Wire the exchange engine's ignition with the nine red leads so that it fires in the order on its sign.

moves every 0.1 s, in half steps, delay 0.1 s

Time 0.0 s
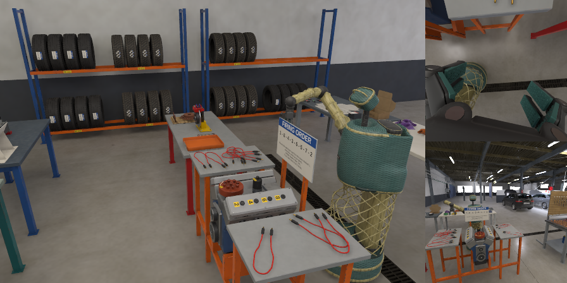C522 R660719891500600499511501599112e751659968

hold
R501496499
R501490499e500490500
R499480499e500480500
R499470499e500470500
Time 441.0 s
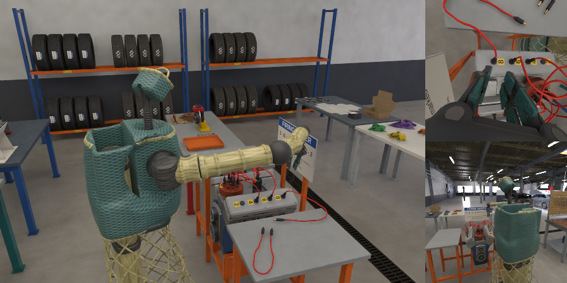C522 R619710686480598504402480496028e572644581

R476470437512464521500
R471494436517458526500
R470518437518458527500
R473540440521458527500
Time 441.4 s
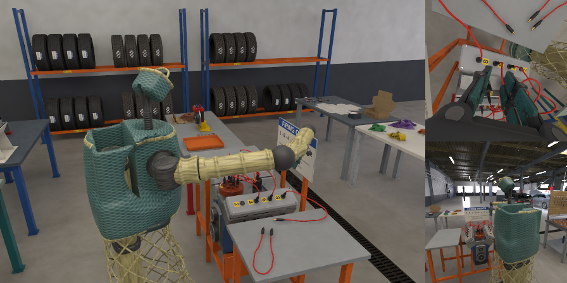C522 R614705673464593506411467467028e573645569

R475554446522460526500
R474564447525460526500
R474566447525462526500
R474566447526464524500
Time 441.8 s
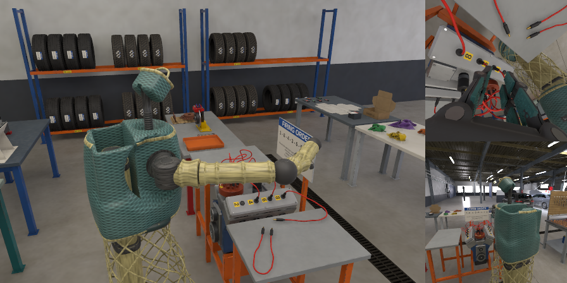C522 R608718659443582508436462434028e574660557

R477564450528466523500
R477564450531468523500
R477564450532468525500
R475564449535470525500
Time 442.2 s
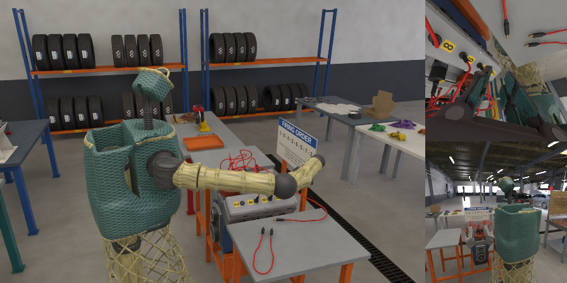C522 R603732648428569509461471413028e573674550

R475566449535470525500
R478566452534474523500
R481564460529476519500
R485564473524480516500
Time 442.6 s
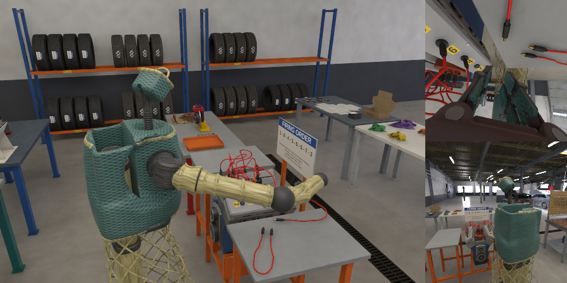C522 R599745639417555510480487403028e571684546

R490560484520486512500
R493554493513492507500
R496544496507494504500e493534515
R499530499504496501500
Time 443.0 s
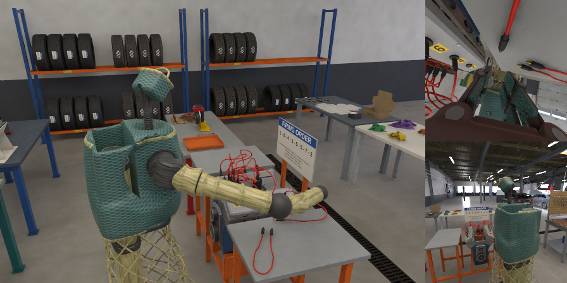C522 R597757635412547508490499401028e569694548

R499518501501498501500
R500506503
R499502501500500500500
hold
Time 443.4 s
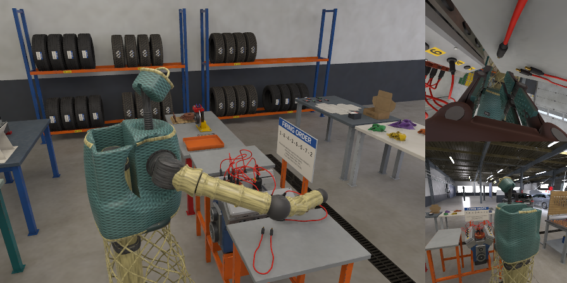C522 R597761635412546508491500400028e568698550

hold
R499508501
R499518504
R498532507500498500500
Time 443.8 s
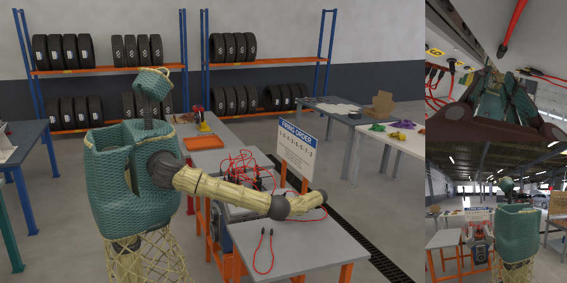C522 R597762636412546508491500400028e568699551

R497542508500496500500
R497542508
R499532504
R499520501
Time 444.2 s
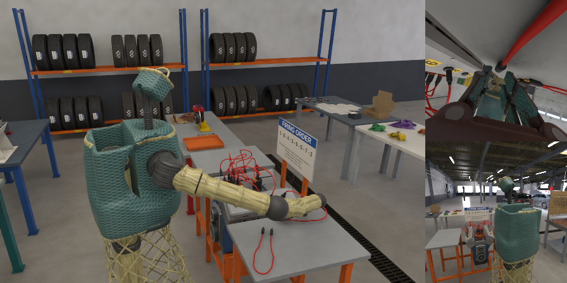C522 R597771637411546506493500400028e567703556

R499512501
hold
R499502501
hold
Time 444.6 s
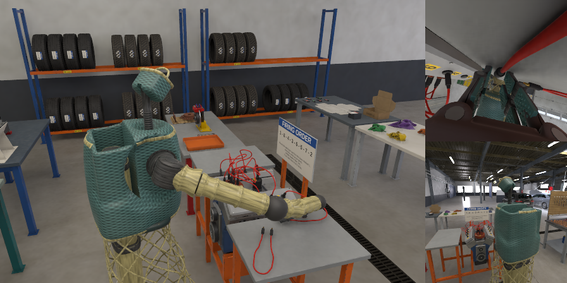C522 R597772637411546506493500400028e567703557

hold
R500502500500500500490
R499502501500500500490
R499502501500500500476
hold
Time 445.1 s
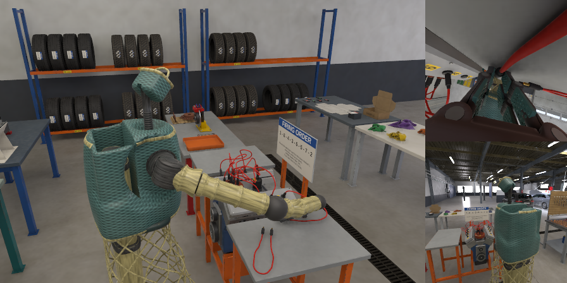C522 R597772637411546506493500400018e567703557

hold
hold
hold
hold
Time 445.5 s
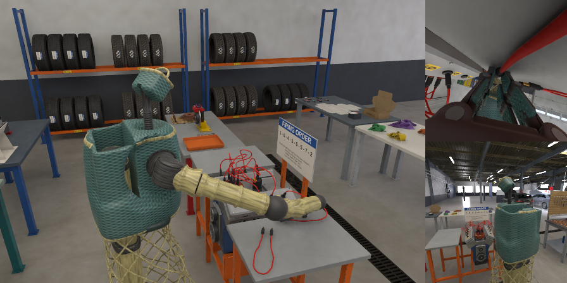C522 R597772637411546506493500400015e567703557

R499492499
R497480500
R497458503500500494500
R493436507500500492500
R487414513497500486500
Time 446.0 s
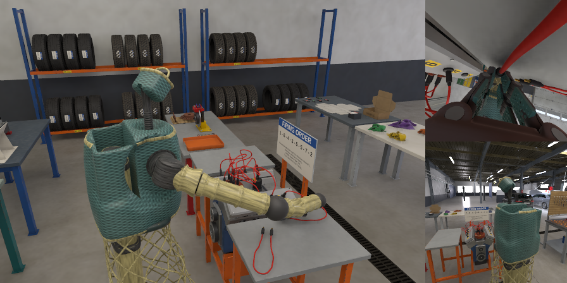C522 R597768637412547506493500400015e567701554

R481400518495500483500
R476388524495502477500
R473384526493502473500
R471382528495502472500
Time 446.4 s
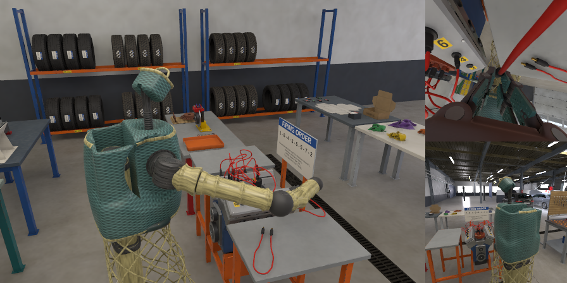C522 R593748641419559505493498400015e570688545

R470384529495502472500
R468384531493502473500e506432489
R470382529492502472500e504434496
R470386529493500470500
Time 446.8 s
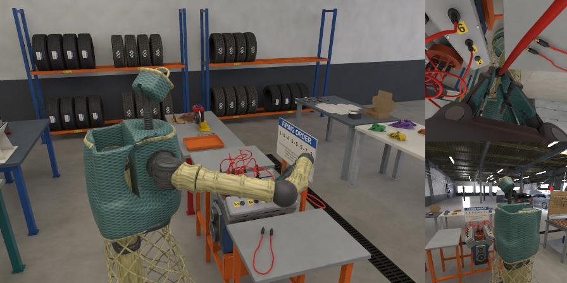C522 R587723647434575502491495401015e571671540

R468386533493500470500
R460404539493502473500
R451420547495502472500
R438442560495502472500
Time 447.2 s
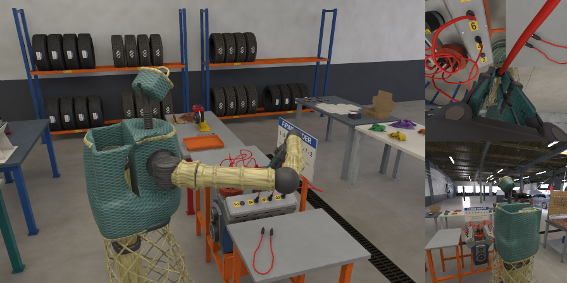C522 R579700654451587499488492401015e572656541

R427462571495502472500
R418478579496502470500e503456567
R414484586496502470500e502458579
R412490585498502472500e499458590
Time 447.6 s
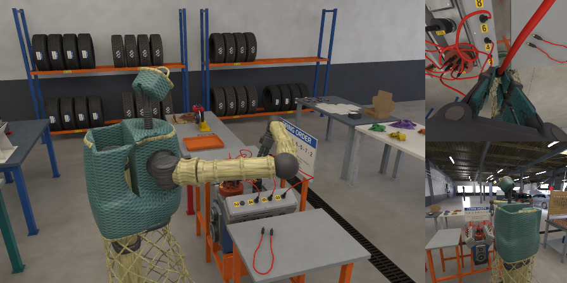C522 R562690671474597495484491402015e573642557

R414490584498502472500e494452595
R415490579498504472500e490456599
R414488584499504470500
R411488586499502470500
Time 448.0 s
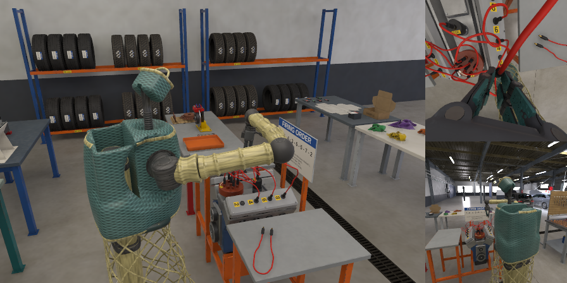C522 R544688689495600493480492402015e570632579

R411490586496502470500
R412494582498502472500e458452624
R417500581500502472500e451458622
R428520570500502475500e453476612
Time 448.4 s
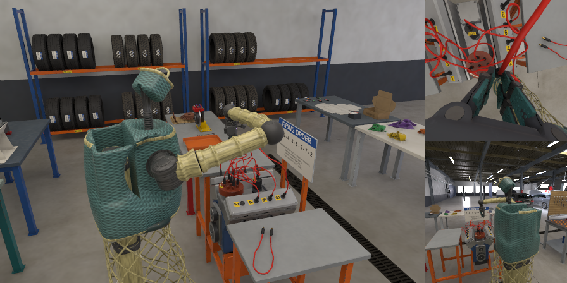C522 R527686705514599491477494403015e564623600

R435542560499502479500
R450570549499500484500
R458592540500500489500
R466606533502500490500
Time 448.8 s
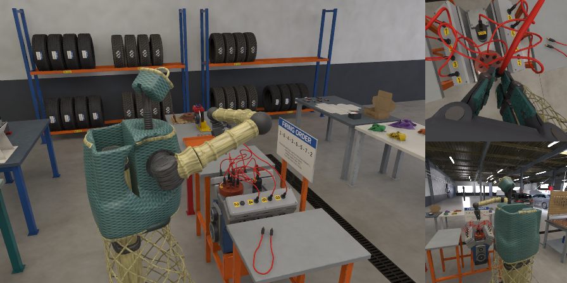C522 R513698720530595489475497403015e553623626

R471610528502500490500e478550563
R478606524502500490500e482554553
R487598518502500490500e484552546
R501588510500500492500
